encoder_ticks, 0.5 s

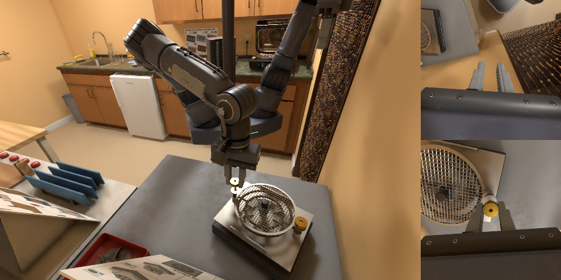R joints 11 43 32 83 -44 71 -109, 535 -161 154, 0 0 -100, -60 -80 0, 24. L joints -26 6 6 78 -19 106 66, 363 159 442, 0 0 -100, -61 79 0, 20. Torso joints 569. Base. Camera 884 -286 539, -82 15 -56, 22 97 -6
2169,2538,2414,2990,1551,2859,807,24,1758,2122,2120,2935,1834,3249,2799,20,569,0,0,2048

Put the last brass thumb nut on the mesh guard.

2174,2549,2414,2994,1546,2845,789,0,1758,2122,2120,2935,1834,3249,2799,20,569,0,0,2048
